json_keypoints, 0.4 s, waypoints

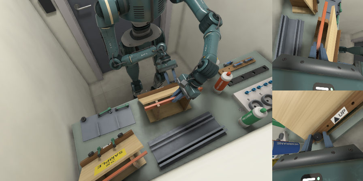R 417 11 72, 81 -5 -59, -37 -82 -44, 35. L 578 -84 194, -4 -58 -81, -100 6 1, 9. Base. Camera 839 -321 842, -51 12 -86, 38 92 -10
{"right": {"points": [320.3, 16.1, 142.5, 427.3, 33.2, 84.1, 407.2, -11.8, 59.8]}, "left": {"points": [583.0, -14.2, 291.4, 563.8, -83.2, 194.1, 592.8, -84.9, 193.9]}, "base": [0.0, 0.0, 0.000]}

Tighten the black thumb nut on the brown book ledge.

{"right": {"points": [320.8, 18.3, 143.1, 414.3, 38.8, 65.8, 420.4, -14.4, 78.6]}, "left": {"points": [583.3, -14.3, 290.6, 568.6, -83.6, 193.2, 588.6, -84.7, 193.0]}, "base": [-0.1, 0.0, 0.000]}
